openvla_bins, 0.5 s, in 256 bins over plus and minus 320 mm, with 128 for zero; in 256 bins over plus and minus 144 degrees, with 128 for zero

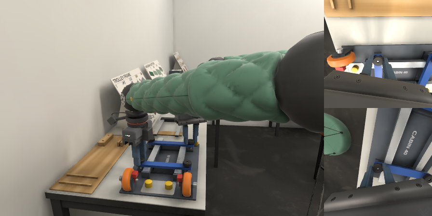R 109 122 854, 3 96 29, -96 11 -26, 27. L -72 167 733, 3 96 29, 42 -27 86, 27. Base. Camera 1218, -3 -96 -29

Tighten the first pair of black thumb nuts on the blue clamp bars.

128 128 128 128 128 128 85 128 128 128 128 128 128 97 128 128 128
